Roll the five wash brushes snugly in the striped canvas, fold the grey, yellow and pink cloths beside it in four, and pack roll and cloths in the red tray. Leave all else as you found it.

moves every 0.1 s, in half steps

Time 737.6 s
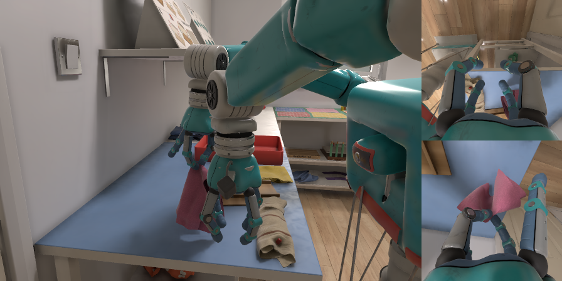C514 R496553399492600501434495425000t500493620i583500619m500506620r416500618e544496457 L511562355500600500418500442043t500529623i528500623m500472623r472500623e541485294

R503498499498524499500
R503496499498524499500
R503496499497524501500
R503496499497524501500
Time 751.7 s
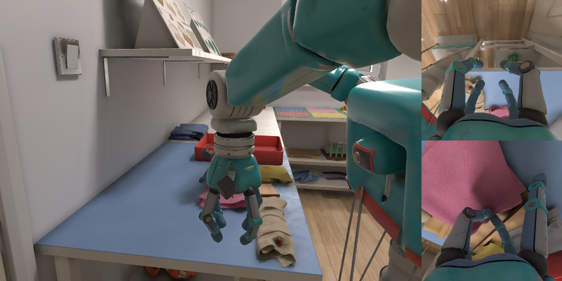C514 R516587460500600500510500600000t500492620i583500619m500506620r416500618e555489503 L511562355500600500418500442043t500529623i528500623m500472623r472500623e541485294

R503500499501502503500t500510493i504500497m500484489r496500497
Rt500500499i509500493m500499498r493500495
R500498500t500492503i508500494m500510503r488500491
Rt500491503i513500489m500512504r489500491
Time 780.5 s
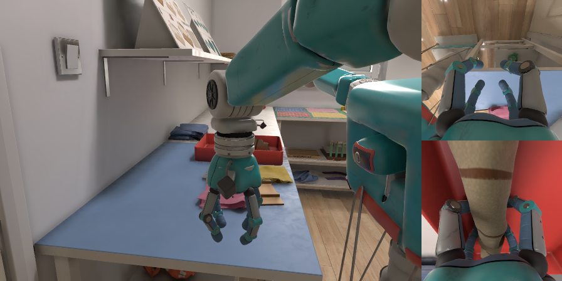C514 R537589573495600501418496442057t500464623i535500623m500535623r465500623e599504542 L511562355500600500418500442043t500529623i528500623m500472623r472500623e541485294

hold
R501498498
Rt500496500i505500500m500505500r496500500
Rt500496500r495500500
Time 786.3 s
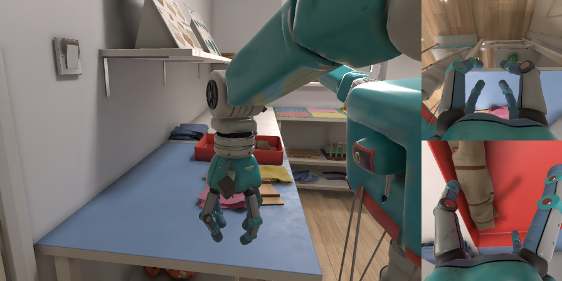C514 R536570569495600501413496451123t500431624i595500609m500568624r404500609e605500542 L511562355500600500418500442043t500529623i528500623m500472623r472500623e541485294

R490490467501534498500t500504499m500497499r500500499
R492492468501534498500t500502499m500499499r499500499
R491492470500536500500t500503499m500497499
R491492470498536499500t500503500m500496500r499500500
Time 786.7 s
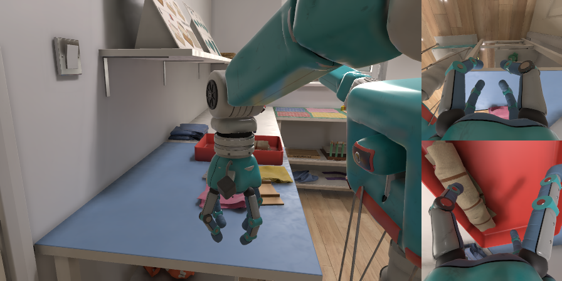C514 R535569563496600503403497476116t500435623i595500610m500564623r404500608e605499542 L511562355500600500418500442043t500529623i528500623m500472623r472500623e541485294

R490492467498536499500t500504500m500496500e491490496
R490494467500536500500t500504500m500496500e494488495
R492494468500534500500m500496500
R492494468499534497500t500508500m500496500
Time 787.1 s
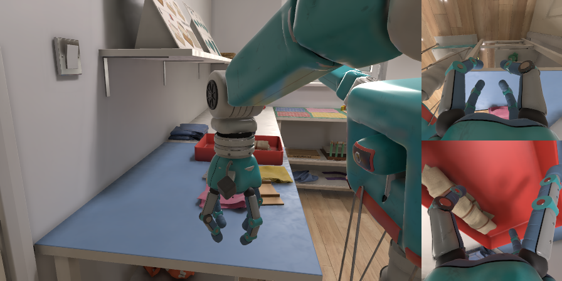C514 R533568556498600504400498501107t500440623i595500610m500560623r404500608e604497541 L511562355500600500418500442043t500529623i528500623m500472623r472500623e541485294

R490494469498534499500t500503500m500496500
R490494467500536500500t500509500m500495500
R492496468500536500500
R492496468501534498500t500508500m500495500
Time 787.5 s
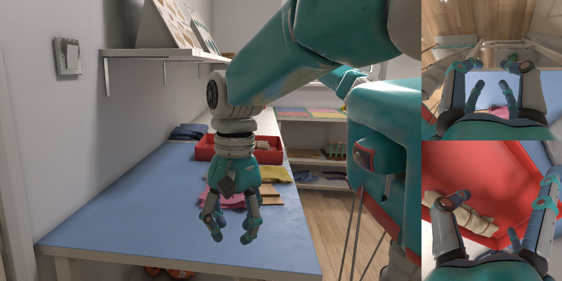C514 R530567549499600504404498527093t500448623i595500610m500555623r404500608e602496540 L511562355500600500418500442043t500529623i528500623m500472623r472500623e541485294

R492496468499534497500t500505500m500495500
R492496468498536499500t500506500m500490500
R491496470500536500500t500496500m500497500
R491496470500534500500t500501500i499500500m500491500r502500501
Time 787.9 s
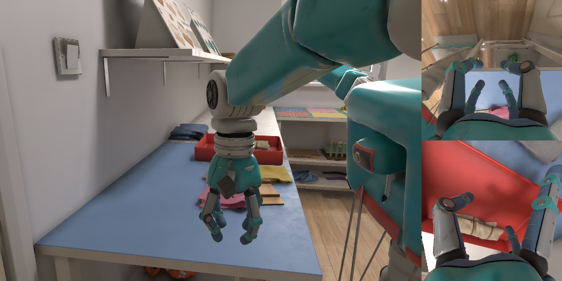C514 R528567542501600504414499551084t500451623i595500610m500548623r404500609e599495539 L511562355500600500418500442043t500529623i528500623m500472623r472500623e541485294

R490498467500534500500t500501500i501500499m500495500r501500500e484488491
R492498468500536500500t500510500m500490500r500500499
R492498468498536499500t500510500m500495500
R492498468499536497500t500511500i503500497m500495500
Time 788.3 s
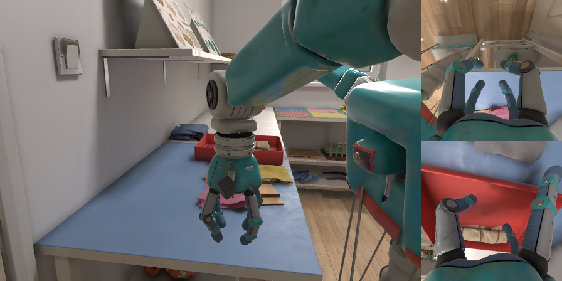C514 R526567536503600503431499572067t500460623i594500611m500540623r405500608e595493537 L511562355500600500418500442043t500529623i528500623m500472623r472500623e541485294

R492500468501534498500t500505500m500495500r499500500
R492500468500534500500t500505500m500495500
R492500468500536500500t500505500m500495500
R491500470498536499500t500505500m500495500
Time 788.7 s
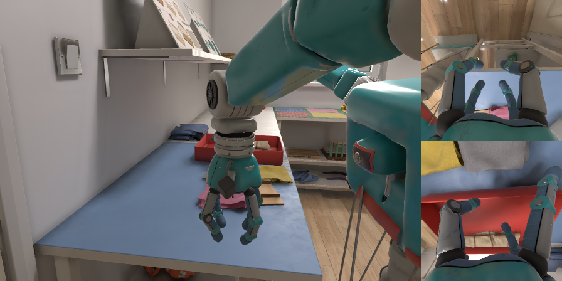C514 R524568529505600503452499587056t500467623i593500611m500535623r403500608e592492536 L511562355500600500418500442043t500529623i528500623m500472623r472500623e541485294

R491500470498534499500t500505500m500495500
R492502468500534500500t500505500m500494500
R492504468501534498500t500505500m500494500
R492504468501536498500t500505500m500494500
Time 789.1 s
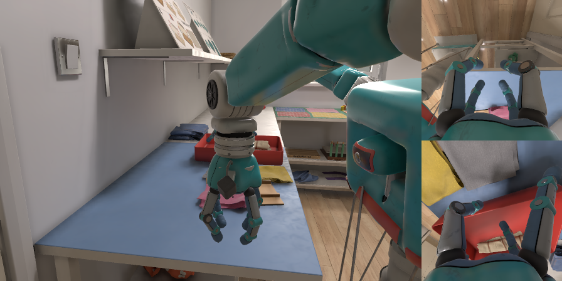C514 R522569522506600502475500597043t500473623i593500611m500529623r404500609e588491534 L511562355500600500418500442043t500529623i528500623m500472623r472500623e541485294

R493506471500536500500t500505500m500494500
R493506471498534499500t500505500m500494500
R493508471498534499500t500505500m500494500
R491508470500536500500t500505500m500494500
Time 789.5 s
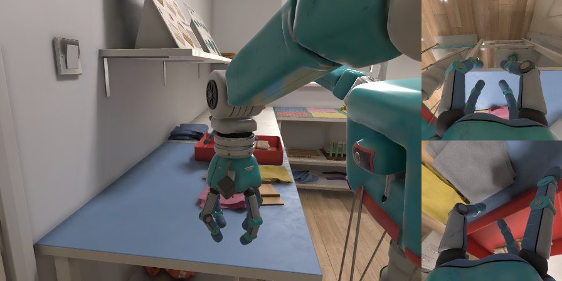C514 R521571516507600500501500600031t500478623i593500611m500523623r404500609e584491532 L511562355500600500418500442043t500529623i528500623m500472623r472500623e541485294

R493510471500536500500t500505500m500494500
R494514473500528500500t500505500m500494500
R496518474t500503499m500495498
R496520479t500507497i501500499m500490495r502500502e479500488
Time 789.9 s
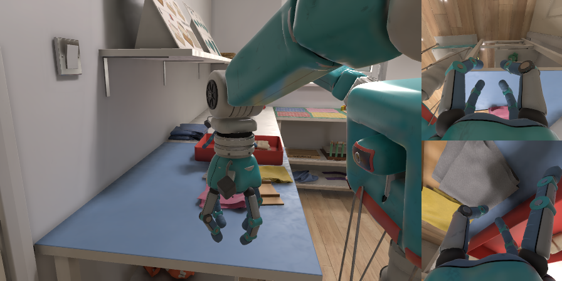C514 R519575510507600499517500599019t500484623i593500611m500516623r404500609e580492530 L511562355500600500418500442043t500529623i528500623m500472623r472500623e541485294

R497522483500500500500t500501500i502500498m500499500r500500499
R497518488
Ri502500498r499500499
Ri504500496
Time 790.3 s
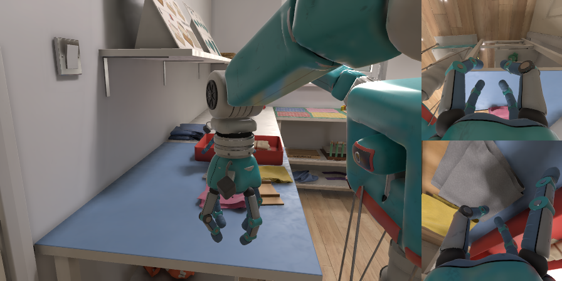C514 R518578508507600499517500598018t500485623i592500612m500516623r406500611e577492528 L511562355500600500418500442043t500529623i528500623m500472623r472500623e541485294

Rr498500498
Rr497500497
R502504501
R504516502r498500498
R503526503m500499500
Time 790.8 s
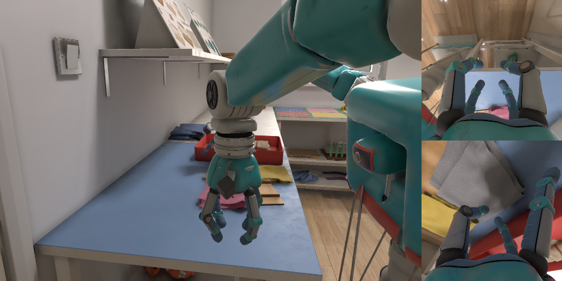C514 R519580508507600499517500599018t500485623i592500612m500516623r406500611e577493528 L511562355500600500418500442043t500529623i528500623m500472623r472500623e541485294

R503530503
R503528503t500501500
R503528503r498500498
R501524503
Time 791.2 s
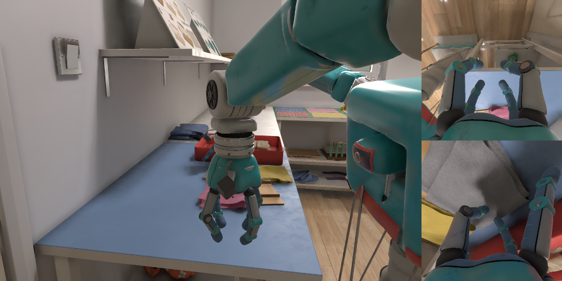C514 R519587509507600499517500599017t500485623i592500612m500515623r407500611e575496529 L511562355500600500418500442043t500529623i528500623m500472623r472500623e541485294

R502516501
R501508498r498500498
R503504499
R502502496r498500498
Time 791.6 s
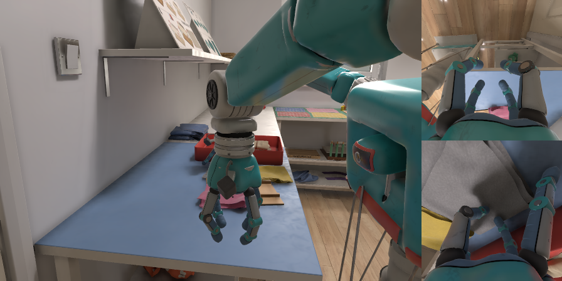C514 R519590509507600499517500599016t500485623i592500612m500515623r408500612e574497529 L511562355500600500418500442043t500529623i528500623m500472623r472500623e541485294

R500500491r498500498
R498500486r498500498
R498500484
R498500484
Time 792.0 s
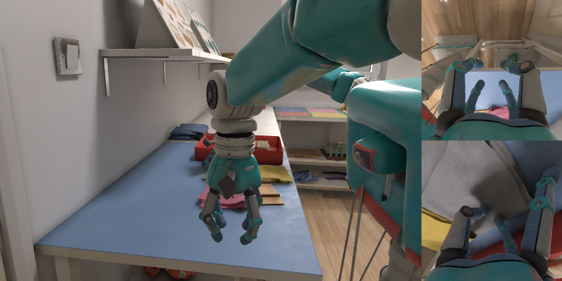C514 R518590507507600499517499599015t500486623i592500612m500515623r410500614e573497528 L511562355500600500418500442043t500529623i528500623m500472623r472500623e541485294

R498498484r496500497
R498496486t500498500
R500490491t500498501
R502484501t500495501m500504500r497500497
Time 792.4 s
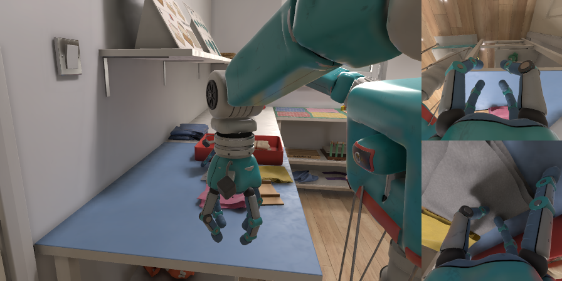C514 R518590504507600499517499599016t500485623i592500612m500515623r407500612e572497527 L511562355500600500418500442043t500529623i528500623m500472623r472500623e541485294

R502480505r497500497
R503484512t500496500m500505500r497500497
R504490519r498500498
R504496519
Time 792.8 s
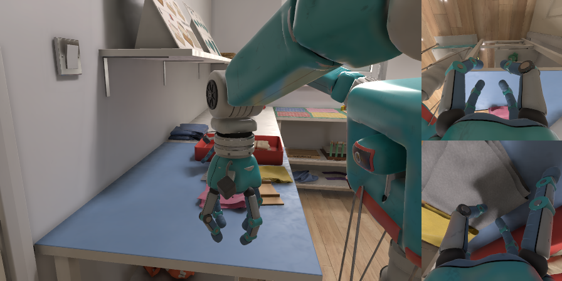C514 R518587507507600499517500599025t500481623i592500612m500519623r407500612e574496528 L511562355500600500418500442043t500529623i528500623m500472623r472500623e541485294

hold
Rr498500498
R503496499i502500498r496500496
hold
hold
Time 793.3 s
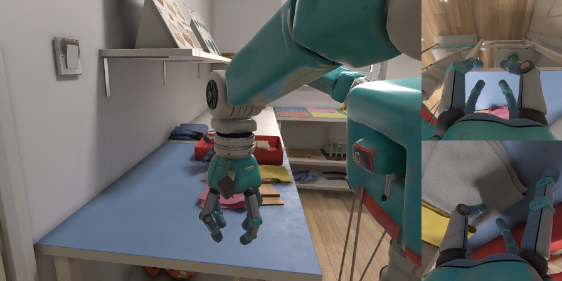C514 R519587508507600499517500599026t500480623i591500613m500520623r408500612e575496529 L511562355500600500418500442043t500529623i528500623m500472623r472500623e541485294

Ri502500498
R500500500
R501504503
R501508503
R500508504498500499500
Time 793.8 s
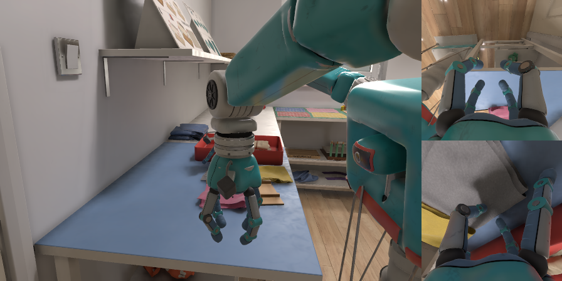C514 R519588508507600499517500599026t500480623i590500614m500520623r408500612e574497529 L511562355500600500418500442043t500529623i528500623m500472623r472500623e541485294

R501508503
R501506503
R502504501
R502502501
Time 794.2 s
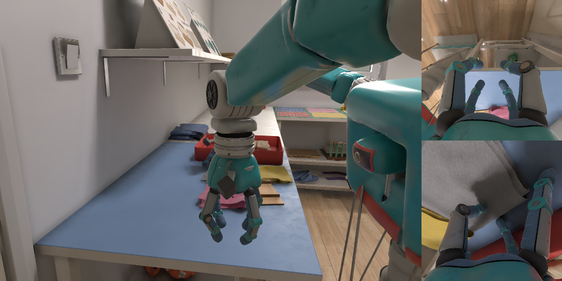C514 R518590509507600498517500599027t500480623i590500614m500520623r408500612e574498529 L511562355500600500418500442043t500529623i528500623m500472623r472500623e541485294

R503502499
Rt500499500
R502500501
Rt500500499i506500494m500499500
Rt500504499i506500495m500494498r496500497
Rt500502501m500497500r496500496
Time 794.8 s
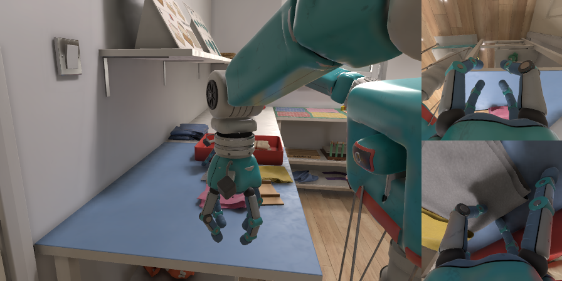C514 R518590509507600498517501599022t500482622i592500612m500518622r407500611e574498529 L511562355500600500418500442043t500529623i528500623m500472623r472500623e541485294

Rt500505498m500491496r497500497
Rt500500501i503500497m500500501r498500498
Rt500505498i501500499m500493497r499500500
Rt500509496i498500501m500487494r504500503
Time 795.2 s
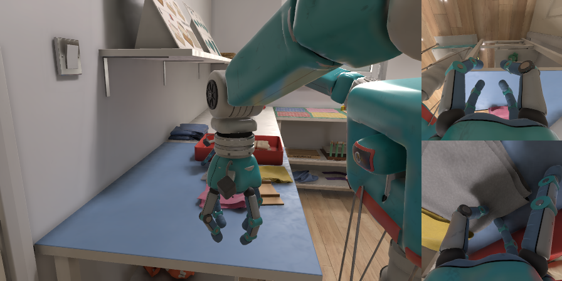C514 R519590509507600498517501599014t500485622i594500611m500513621r404500609e574498529 L511562355500600500418500442043t500529623i528500623m500472623r472500623e541485294

Rt500516491i496500503m500477486r505500504
Rt500515491i495500504m500478486r507500506
Ri496500503m500484489r505500503
Rt500512493i498500502m500483488r503500502
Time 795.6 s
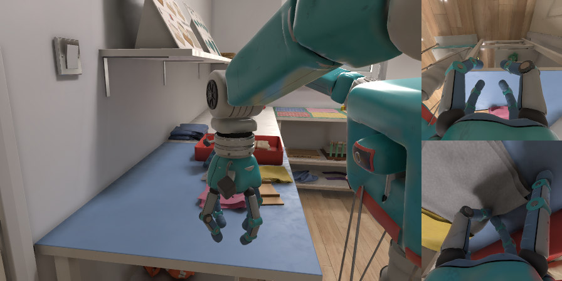C514 R519591509507600498517500599001t500491619i587500616m500505618r413500616e574498529 L511562355500600500418500442043t500529623i528500623m500472623r472500623e541485294

Rt500513492i498500501m500482487
Rt500514492r505500503
Rt500514491i499500501m500481486
Ri496500502
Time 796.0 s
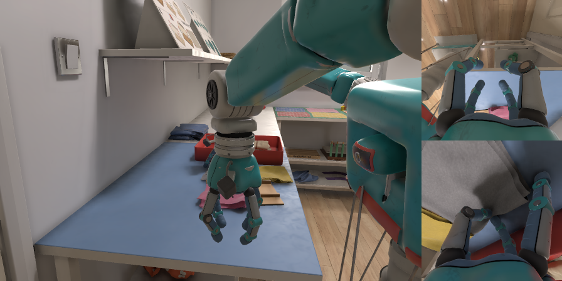C514 R519591509507600498517500599000t500492620i585500617m500505618r418500619e574498529 L511562355500600500418500442043t500529623i528500623m500472623r472500623e541485294

Rt500515491r504500502
R502500501i498500501m500480485
Ri497500501r503500502
Ri497500502r503500501
Rt500515490m500479484
Ri496500502r501500500
Ri499500501r502500501
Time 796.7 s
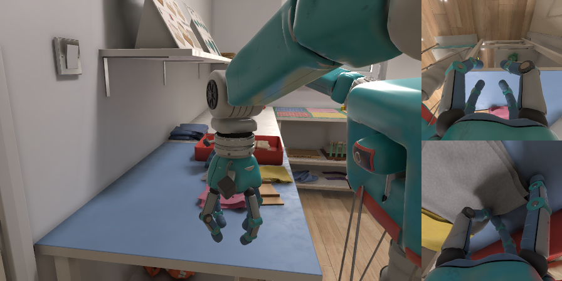C514 R519591509507600498517500599000t500492620i580500620m500506619r423500621e574498529 L511562355500600500418500442043t500529623i528500623m500472623r472500623e541485294

Ri499500500
hold
Ri501500499
Ri498500501
Ri497500501
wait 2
R502494501i497500502
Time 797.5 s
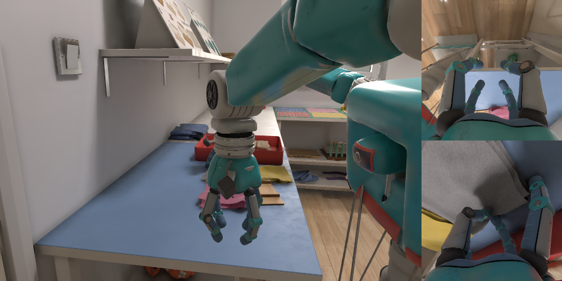C514 R519591509507600498517500599000t500492620i578500620m500506619r424500622e574498529 L511562355500600500418500442043t500529623i528500623m500472623r472500623e541485294

R502488501502500501500
R500482500
R500482500i499500500
R502482501
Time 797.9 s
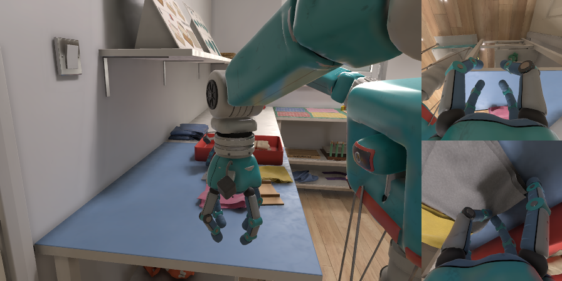C514 R518588509507600499517500599000t500492620i576500622m500506619r424500622e575497529 L511562355500600500418500442043t500529623i528500623m500472623r472500623e541485294

R502482501
R502480501
R500482500
R502482501i499500500
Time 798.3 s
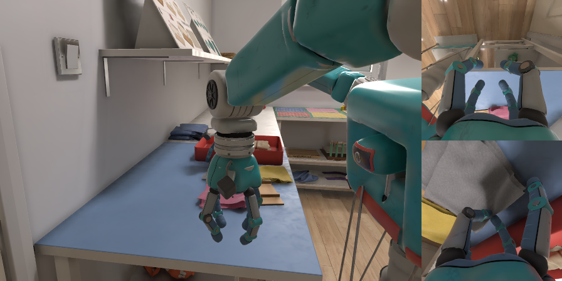C514 R518584509507600499517500599000t500492620i576500622m500506619r425500622e576496529 L511562355500600500418500442043t500529623i528500623m500472623r472500623e541485294

R502482501
hold
hold
hold
hold
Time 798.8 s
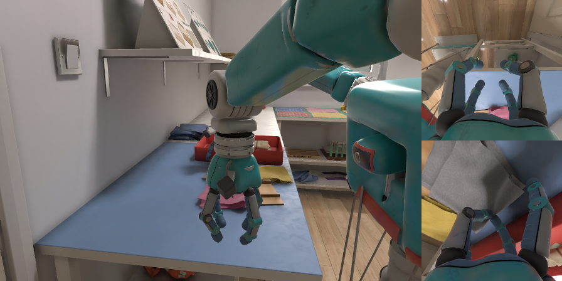C514 R518583509507600499517500599000t500492620i575500622m500506619r425500622e577495529 L511562355500600500418500442043t500529623i528500623m500472623r472500623e541485294

R501488503499498502500
R501478507
R500474511
R501476513
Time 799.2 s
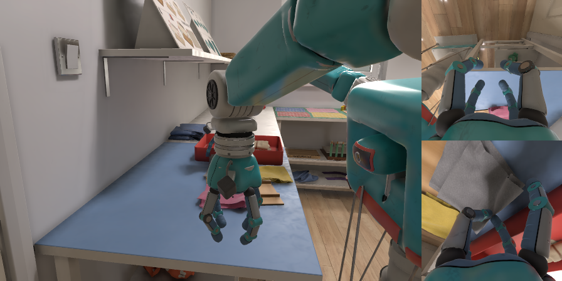C514 R518579511506600499516500599000t500492620i575500622m500506619r425500622e578494530 L511562355500600500418500442043t500529623i528500623m500472623r472500623e541485294

R501478513501500503500
R502478516
R502480516
R501482518
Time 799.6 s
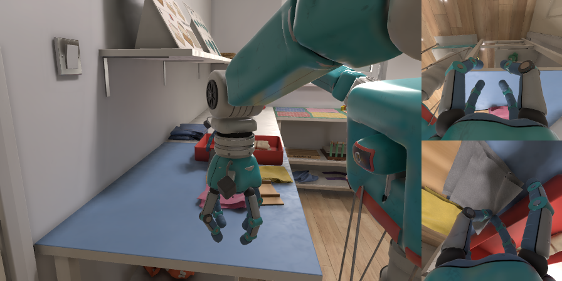C514 R518575514505600499516500599000t500492620i575500622m500506619r425500622e581493531 L511562355500600500418500442043t500529623i528500623m500472623r472500623e541485294

R500484520501500503500
R501486522
R501488522e508494501
R501488522499500502500
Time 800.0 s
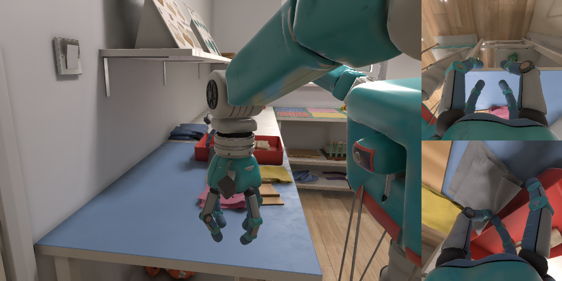C514 R518573519504600499516500599000t500492620i575500622m500506619r425500622e583493532 L511562355500600500418500442043t500529623i528500623m500472623r472500623e541485294

R501490522
R503492523501500503500
R501494522
R501494522
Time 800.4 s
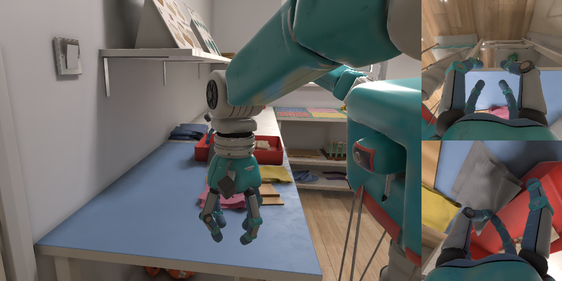C514 R518572524502600500516500599000t500492620i575500622m500506619r425500622e584493533 L511562355500600500418500442043t500529623i528500623m500472623r472500623e541485294

R500496524
R500496524501500503500
R500498524
R502500525
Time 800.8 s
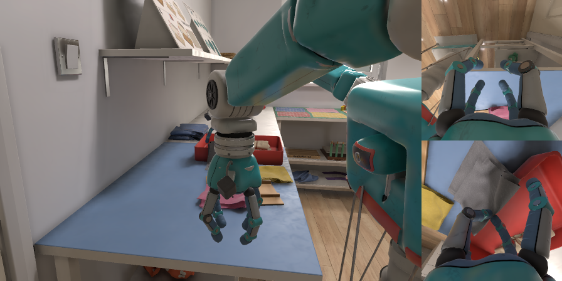C514 R517572529501600500516500599000t500492620i575500622m500506619r425500622e586494534 L511562355500600500418500442043t500529623i528500623m500472623r472500623e541485294

R502502525499500502500
R501502522
R501502522501500503500
R501502522
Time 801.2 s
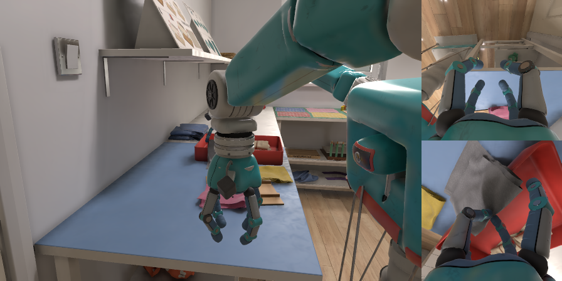C514 R517573534500600500516500599000t500492620i575500622m500506619r425500622e586495535 L511562355500600500418500442043t500529623i528500623m500472623r472500623e541485294

hold
hold
hold
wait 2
R502500510500502500500
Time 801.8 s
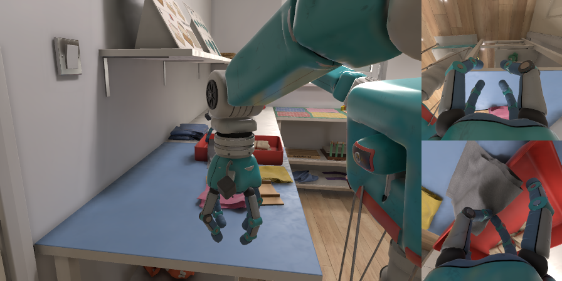C514 R517573535500600500516500599000t500492620i575500622m500506619r425500622e587496535 L511562355500600500418500442043t500529623i528500623m500472623r472500623e541485294

R501504518
R502506521500502500500
R503506519
R503506519
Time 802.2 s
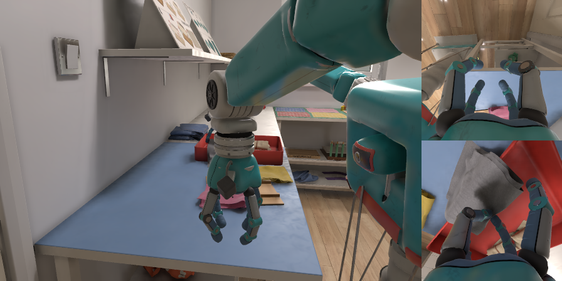C514 R517575540500600500517500598000t500492620i575500622m500506619r425500622e586497535 L511562355500600500418500442043t500529623i528500623m500472623r472500623e541485294

R504506521
R504506521
R502506521
R503506519e496502498
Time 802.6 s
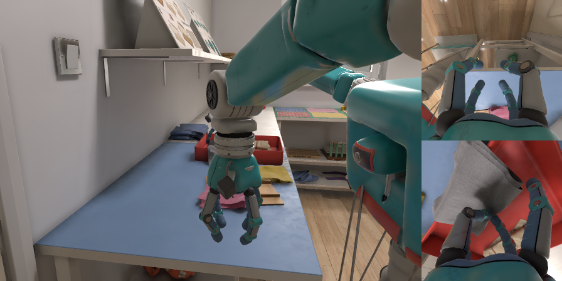C514 R518577544500600500517500598000t500492620i575500622m500506619r425500622e586499536 L511562355500600500418500442043t500529623i528500623m500472623r472500623e541485294

R503506519e496502498
R503506519e494504499
R503508519
R504508519
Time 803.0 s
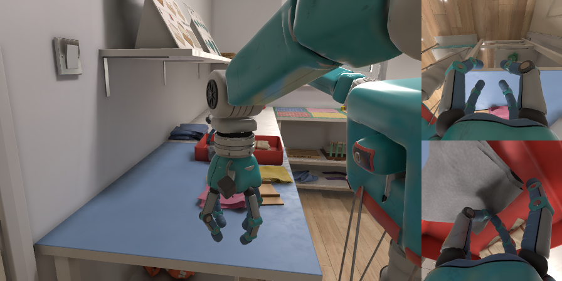C514 R518579548500600500517500598000t500492620i575500622m500506619r425500622e585499536 L511562355500600500418500442043t500529623i528500623m500472623r472500623e541485294

R504508519
R503508519
R503508519
R503506519
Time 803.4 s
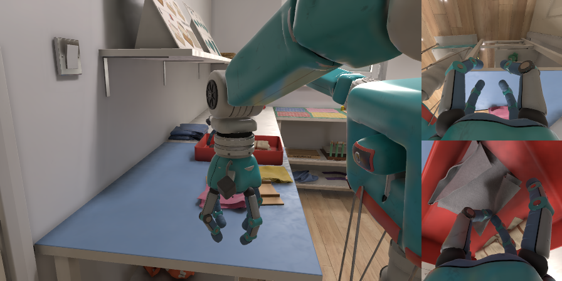C514 R518581552500600500517500598000t500492620i575500622m500506619r425500622e585501536 L511562355500600500418500442043t500529623i528500623m500472623r472500623e541485294

R504506519
R504506519
R504506519
R506506520
